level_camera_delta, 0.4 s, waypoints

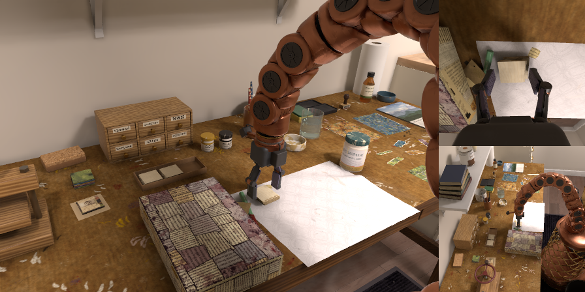R 121 491 682, 0 100 0, 83 0 56, 66. Camera 1273, 1 48 88, 100 -2 0

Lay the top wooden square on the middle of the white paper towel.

R500504500500499500478
